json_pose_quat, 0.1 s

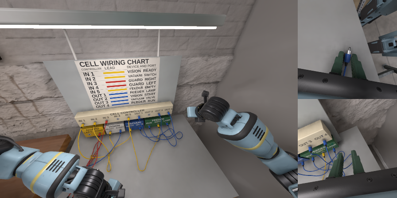R 513 -238 253, 67 0 -74, -1 -100 -1, 21. L 183 119 17, -14 -40 -91, -94 33 0, 20. Base. Head 0 34. Camera 97 0 642, 83 0 -56, 0 -100 0
{"right": {"position": [0.513, -0.238, 0.253], "rotation": [0.002, -0.933, 0.005, -0.359], "gripper": 0.021}, "left": {"position": [0.183, 0.119, 0.017], "rotation": [0.177, 0.565, -0.796, 0.125], "gripper": 0.020}, "base": [0.000, 0.000, 0.000], "head": [0.000, 0.600]}

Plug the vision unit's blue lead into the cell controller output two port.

{"right": {"position": [0.512, -0.238, 0.253]}, "left": {"gripper": 0.000}}
